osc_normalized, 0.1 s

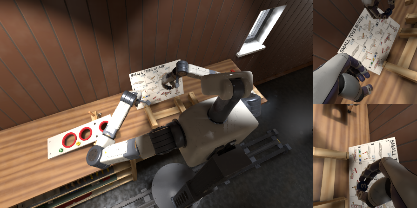R 498 -60 304, -3 -29 -96, 59 77 -25, 17, tips 15 29 124, 24 61 125, 6 62 125, -10 43 56, -22 42 51. L 455 185 303, 0 0 -100, -81 59 0, 14, tips 15 -32 124, 21 -62 125, 4 -62 125, -12 -62 121, -27 -64 109. Base. Camera -197 413 1362, 48 -27 -84, -40 -91 6

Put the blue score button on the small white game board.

[0.000, 0.000, 0.000, 0.000, 0.000, 0.000, 0.95, 0.000, 0.000, 0.000, 0.000, 0.000, 0.000, 0.000, 0.000, 0.000, 0.000, 0.000, 0.000, 0.000, 0.000, 0.000, 0.000, 0.000, 0.000, 0.000, 0.000, 0.000, 0.69, 0.000, 0.000, 0.000, 0.000, 0.000, 0.000, 0.000, 0.000, 0.000, 0.000, 0.000, 0.000, 0.000, 0.000, 0.000, 0.000, 0.182, 0.000]
